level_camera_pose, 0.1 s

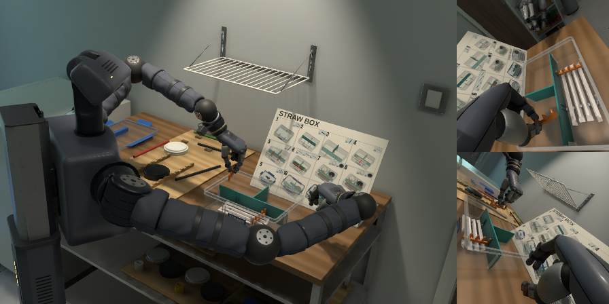R 314 789 1307, -16 87 47, -29 -50 82, 26, tips 15 26 124, 24 67 125, 6 67 125, -10 40 66, -22 39 59. L 62 781 1517, 2 100 5, -97 1 25, 0, tips 15 -39 124, 16 -55 125, 7 -45 63, -10 -42 56, -22 -42 51. Base. Camera 1705, 3 43 90, 100 -6 0
R578697577484587547471450582026t500500500i500500500m500500500r500500500l500500500 L515695629502600505403501525000t500500500i500500500m500500500r500500500l500500500 B500500500

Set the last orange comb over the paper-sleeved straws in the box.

Ri501501500 L516696618499600503408498540000t501490497i502509497
